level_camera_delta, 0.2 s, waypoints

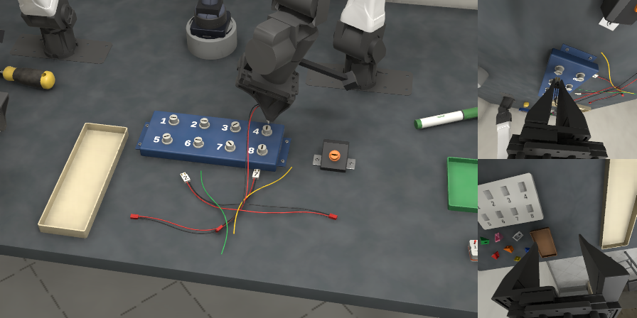R -449 884 942, 0 100 1, 98 0 -20, 75. L 29 934 997, -44 90 8, -7 5 -100, 10. Camera 1000, -2 72 69, 100 3 0

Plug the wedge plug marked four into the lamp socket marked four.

R500500500 L498505501498510504490
